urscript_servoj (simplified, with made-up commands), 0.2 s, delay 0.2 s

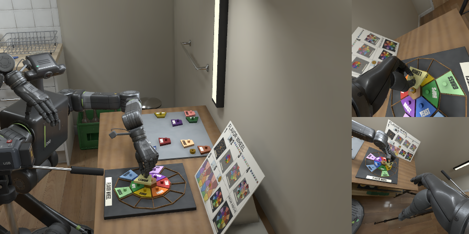R joints 165 64 -80 115 119 -115 59, 266 -275 393, -1 1 -100, 100 0 -1, 96, tips 15 -12 123, 21 106 124, 4 106 125, -13 107 122, -28 104 102. L joints 102 7 -82 76 72 -67 34, 578 -105 106, -2 0 -100, -79 61 1, 1, tips 15 -36 124, 16 -59 125, 7 -45 62, -10 -43 55, -22 -42 51. Torso joints 185. Base. Camera 1082 -1360 997, -26 87 -43, 96 28 -1
right: servoj([2.8735, 1.1153, -1.4039, 1.9986, 2.0714, -2.0151, 1.0211])
right: rq_move(0)
right: set_thumb([0.015, -0.012, 0.123])
right: set_index([0.021, 0.106, 0.124])
right: set_middle([0.004, 0.106, 0.125])
right: set_ring([-0.013, 0.107, 0.122])
right: set_little([-0.028, 0.104, 0.102])
left: servoj([1.7865, 0.1281, -1.4375, 1.3348, 1.2559, -1.1766, 0.5980])
left: rq_move(253)
left: set_thumb([0.015, -0.036, 0.124])
left: set_index([0.016, -0.059, 0.125])
left: set_middle([0.007, -0.045, 0.062])
left: set_ring([-0.010, -0.043, 0.055])
left: set_little([-0.022, -0.042, 0.051])
set_torso([0.185])
set_base([0.000, 0.000, 0.0000])

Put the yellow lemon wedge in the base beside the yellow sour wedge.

right: servoj([2.8735, 1.1107, -1.4042, 1.9993, 2.0733, -2.0129, 1.0261])
left: servoj([1.7634, -0.1290, -1.5008, 1.0107, 1.1779, -1.1191, 0.6854])
left: rq_move(255)
left: set_thumb([0.016, -0.047, 0.121])
left: set_index([0.017, -0.048, 0.122])
left: set_ring([-0.010, -0.044, 0.055])
left: set_little([-0.021, -0.041, 0.052])
